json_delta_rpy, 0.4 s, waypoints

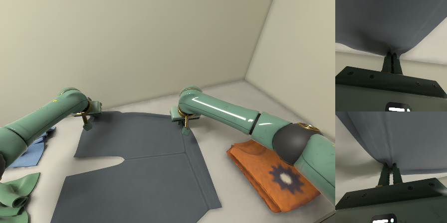R 670 -108 818, 43 4 -90, -8 100 0, 10. L 751 287 818, 57 3 -82, -7 100 -1, 3. Base. Head -5 41. Camera 176 -7 1317, 75 -6 -66, -8 -100 0

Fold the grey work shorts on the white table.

{"right": {"position": {"x": -15.6, "y": 6.9, "z": 13.9}, "rotation": {"roll": -0.4, "pitch": -0.2, "yaw": -0.2}, "grip": 0.05}, "left": {"position": {"x": -24.6, "y": -9.4, "z": 18.3}, "rotation": {"roll": 0.6, "pitch": -0.2, "yaw": 0.2}, "grip": 0.00}, "base": {"forward": 0.0, "left": -0.1, "turn_left": 0.0}}
